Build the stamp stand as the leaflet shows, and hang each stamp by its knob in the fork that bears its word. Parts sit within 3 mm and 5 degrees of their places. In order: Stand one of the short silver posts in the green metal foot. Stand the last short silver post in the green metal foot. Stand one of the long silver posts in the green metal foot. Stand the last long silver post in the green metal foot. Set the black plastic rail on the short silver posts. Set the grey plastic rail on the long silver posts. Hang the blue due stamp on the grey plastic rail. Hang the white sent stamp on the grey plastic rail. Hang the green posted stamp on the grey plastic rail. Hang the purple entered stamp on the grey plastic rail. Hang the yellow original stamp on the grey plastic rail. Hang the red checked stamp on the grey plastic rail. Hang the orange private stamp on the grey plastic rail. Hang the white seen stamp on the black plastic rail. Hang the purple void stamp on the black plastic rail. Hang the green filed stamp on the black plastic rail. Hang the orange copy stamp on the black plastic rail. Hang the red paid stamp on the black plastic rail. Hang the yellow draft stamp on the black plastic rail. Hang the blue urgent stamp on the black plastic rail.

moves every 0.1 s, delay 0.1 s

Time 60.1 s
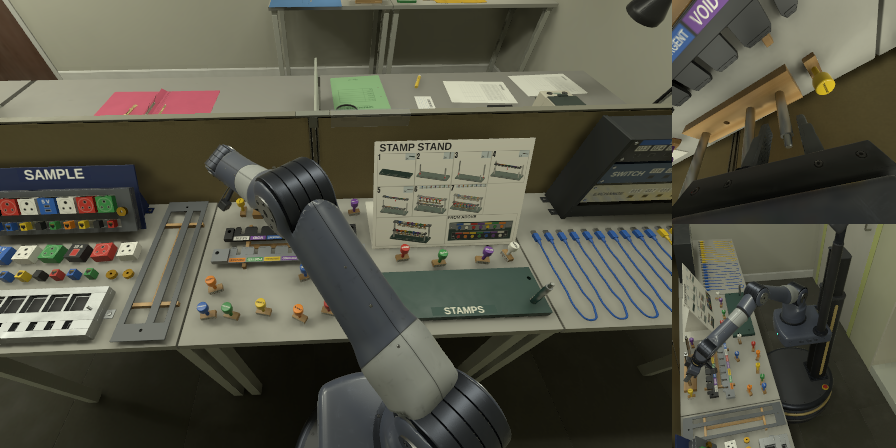C550 R446664413512587548403500525038e487579323 E497550

R501501499
hold
R500498499500500500462
hold
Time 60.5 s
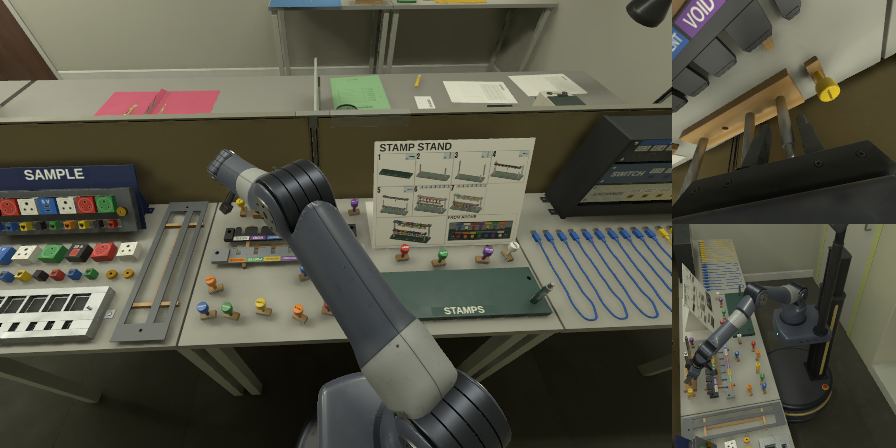C550 R446666414512587549403500524038e486580324 E497550

hold
hold
hold
hold
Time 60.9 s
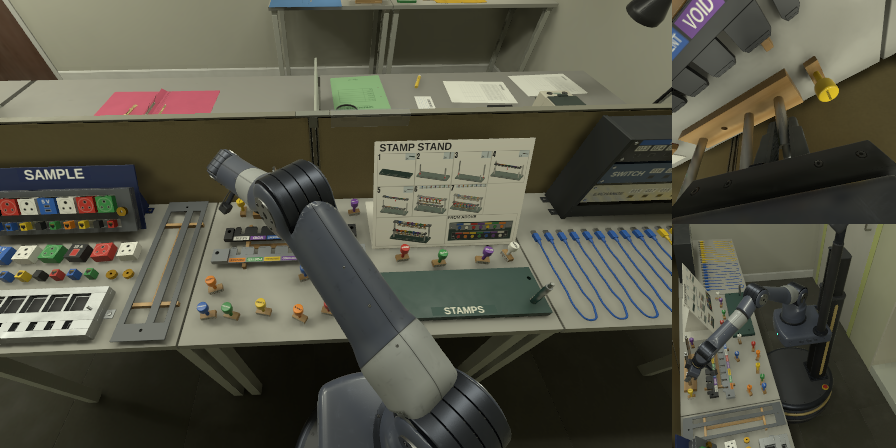C550 R446666414512587548403500524015e486580324 E497550

hold
hold
hold
hold
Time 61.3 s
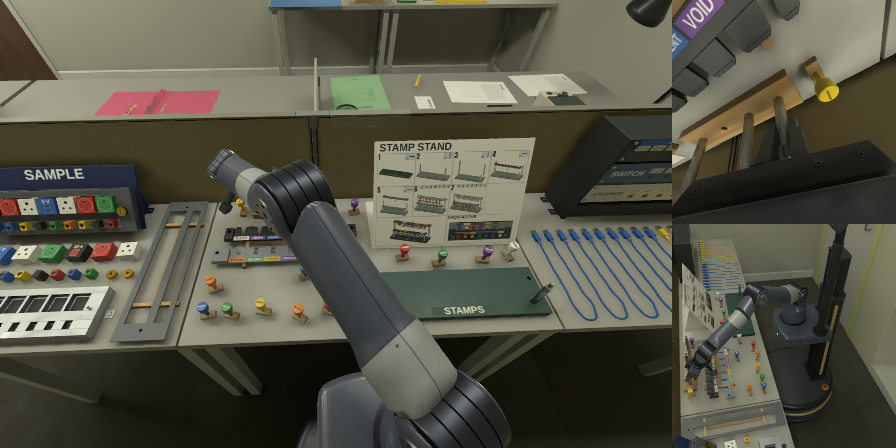C550 R446666414512587548403500524015e486580324 E497550

R501488499
R502478498501501500500
R507476492501502500500
R513481483500503500500
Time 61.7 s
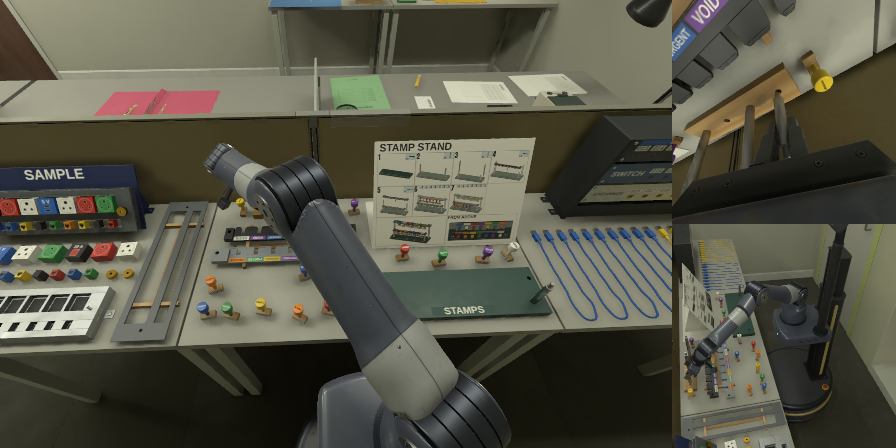C550 R446660413513586549403500526015e487578323 E497550

R522485471500505500500
R530488461500508500500
R535489455500509500500
R536490454499509500500
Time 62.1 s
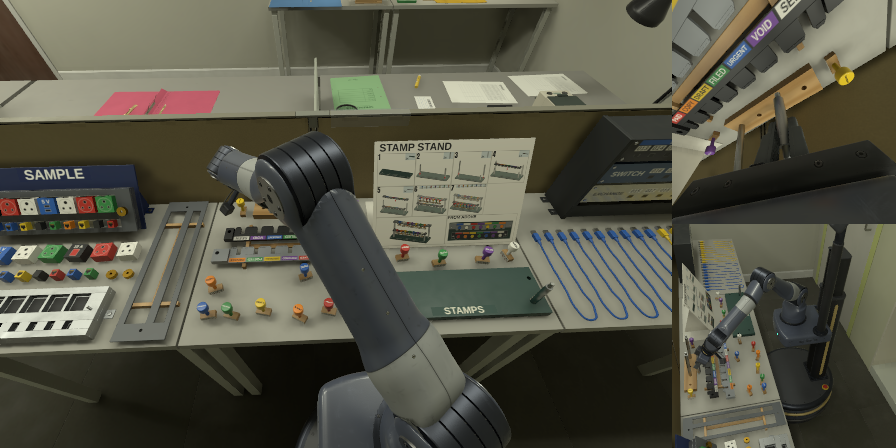C550 R458653397518586548407499536015e494559312 E497550

R537490455499509500500
R539490454499509499500
R540490455500509499500
R540490455500509500500
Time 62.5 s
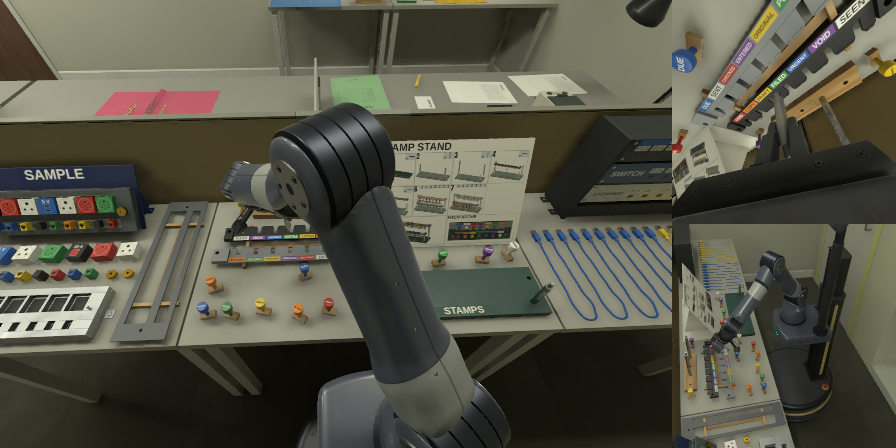C550 R472650379523586545411500546015e500548303 E497550

R541489456499509500500
R542489458499509499500
R542490460500508499500
R544490460500508500500
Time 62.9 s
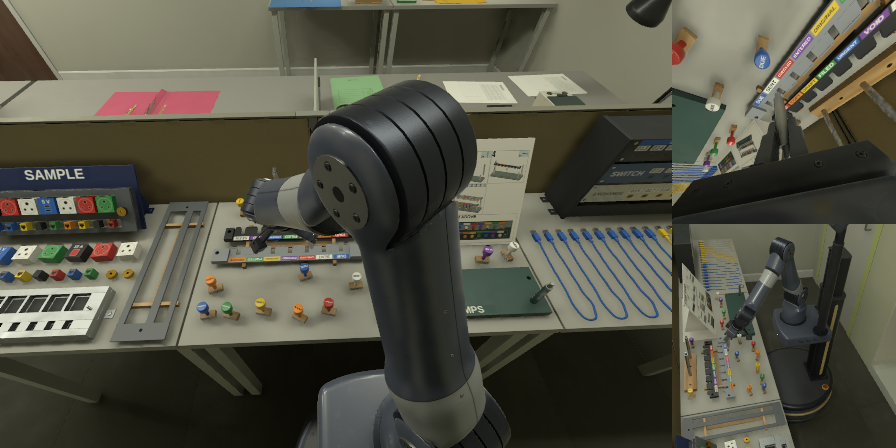C550 R490645361529586542418500557015e511537291 E497550

R546492461500509500500
R547495463499510500500
R548501465499511500500
R550507467500512499500
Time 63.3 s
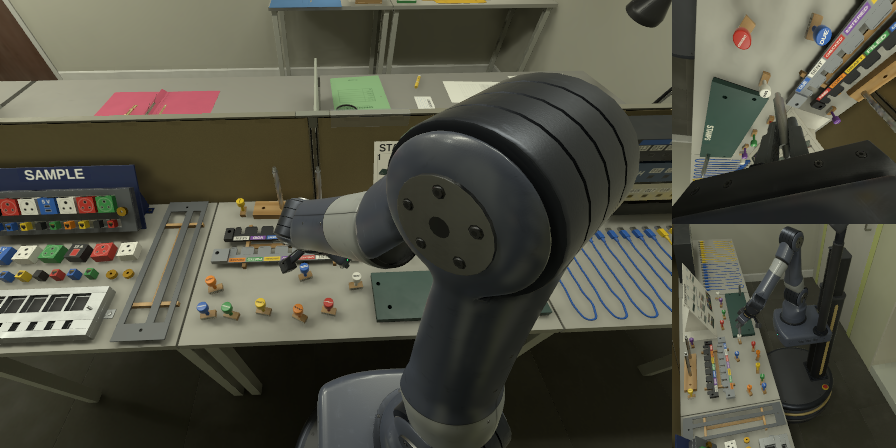C550 R509643344533587537426499567015e523530278 E497550

R549513471500513499500
R549517473500514500500
R545519477500513500500
R538520481500512499500
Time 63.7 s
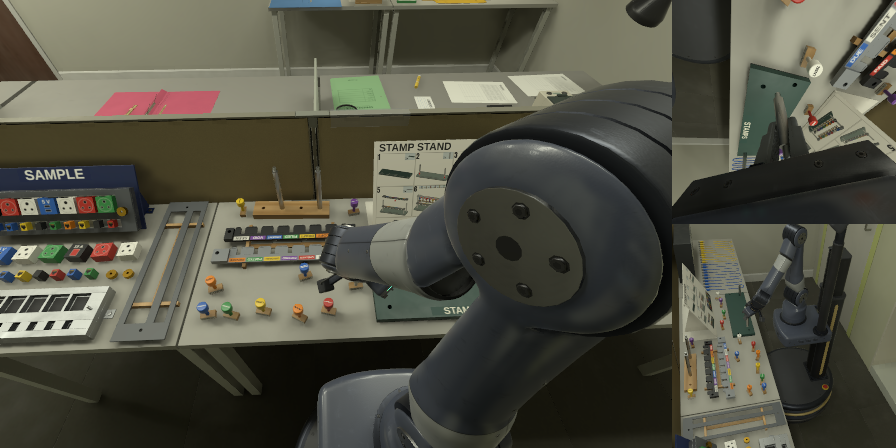C550 R531649331540586530441499581015e530528272 E497550

R524518488500508499500
R511515494
R504508498500501500500
hold
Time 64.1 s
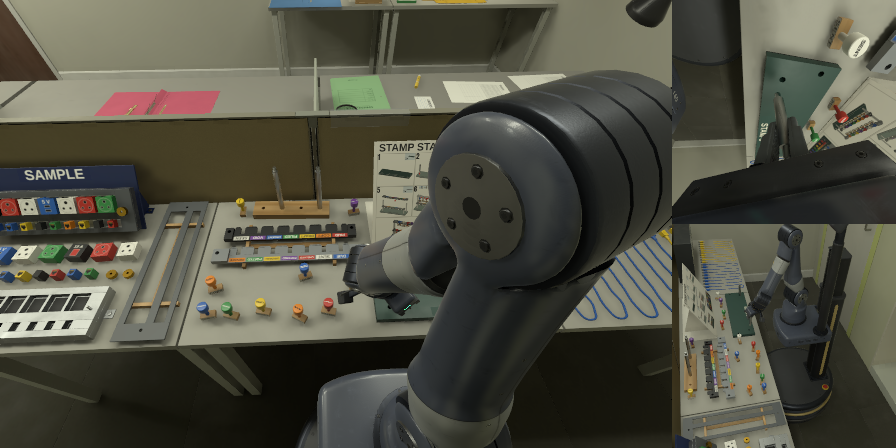C550 R540657326544586526449500586015e529530278 E497550

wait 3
R500500500
R499501501
hold
hold
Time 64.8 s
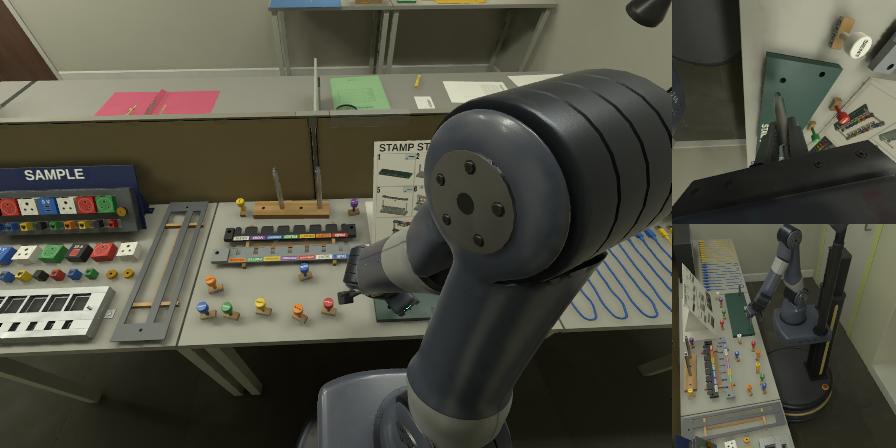C550 R539657327544586526449500586015e529530279 E497550

hold
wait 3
R495506504
R491513507
R493514505
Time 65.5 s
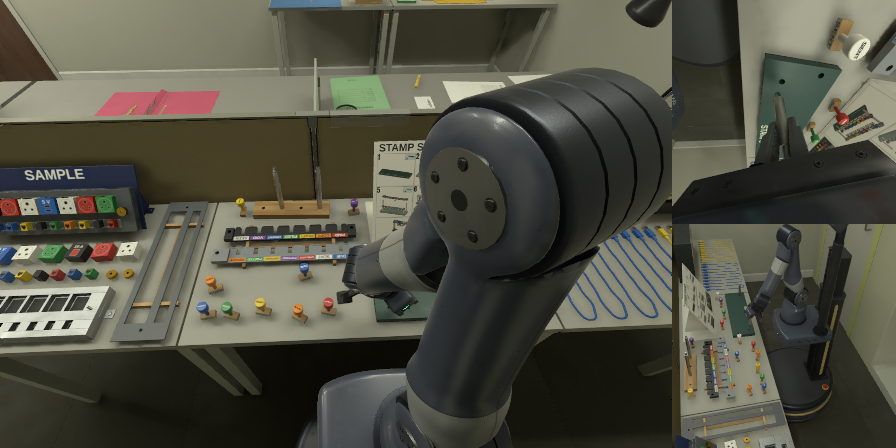C550 R538658327544586526449500586015e527530281 E497550

R498510501
R500509499
R500510499
R500509499
